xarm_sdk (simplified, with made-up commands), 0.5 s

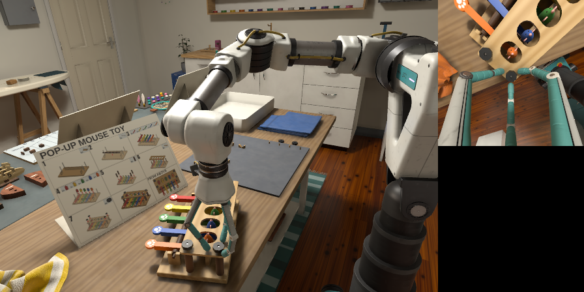R 452 206 109, 0 0 -100, -95 -32 0, 36, tips 0 -24 200, 21 12 199, -21 12 199. Base. Camera 313 690 612, 23 -87 -44, -97 -23 -4
arm.set_servo_cartesian([452.1, 206.0, 109.3, 179.9, -0.1, -71.6])
arm.set_gripper_position(174)
arm.move_thumb(0.0, -24.4, 199.5)
arm.move_index(20.9, 12.3, 199.5)
arm.move_middle(-21.2, 11.8, 199.3)
base.move(0.0, 0.0, 0.0)

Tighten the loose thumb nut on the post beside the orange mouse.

arm.set_servo_cartesian([451.6, 205.9, 109.5, 179.9, 0.1, 0.2])
arm.move_thumb(0.0, -23.7, 199.7)
arm.move_index(20.5, 12.1, 199.5)
arm.move_middle(-21.4, 11.8, 199.3)
base.move(0.0, 0.1, 0.0)
